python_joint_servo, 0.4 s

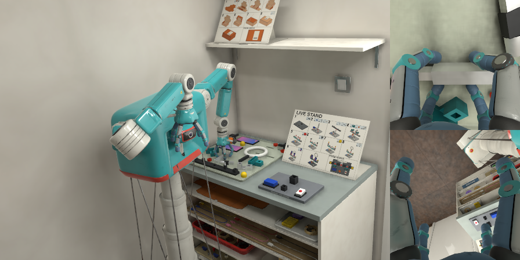R joints 92 66 -44 127 124 -108 1, 285 -209 453, 0 0 -100, 0 100 0, 126, tips 0 -73 123, 72 0 123, 0 72 123, -72 0 123. L joints 4 108 -102 120 -33 -14 -115, -21 554 21, 0 0 -100, 58 -82 0, 53, tips 0 34 123, 33 0 123, 0 -33 123, -33 0 123. Torso joints 564. Base. Camera 1040 -1264 961, -53 78 -34, 84 53 -11
right.servo_j([1.601, 1.145, -0.761, 2.222, 2.169, -1.885, 0.010])
right.gripper.move(0.126)
right.move_thumb(0.000, -0.073, 0.123)
right.move_index(0.072, 0.000, 0.123)
right.move_middle(0.000, 0.072, 0.123)
right.move_ring(-0.072, 0.000, 0.123)
left.servo_j([0.063, 1.880, -1.776, 2.095, -0.583, -0.250, -2.003])
left.gripper.move(0.053)
left.move_thumb(0.000, 0.034, 0.123)
left.move_index(0.033, 0.000, 0.123)
left.move_middle(0.000, -0.033, 0.123)
left.move_ring(-0.033, 0.000, 0.123)
torso.move(0.564)
base.move(0.000, 0.000, 0.000)

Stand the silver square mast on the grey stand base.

left.servo_j([0.061, 1.878, -1.775, 2.090, -0.590, -0.249, -1.996])
left.gripper.move(0.047)
left.move_thumb(0.000, 0.029, 0.123)
left.move_index(0.028, 0.000, 0.123)
left.move_middle(0.000, -0.028, 0.123)
left.move_ring(-0.028, 0.000, 0.123)
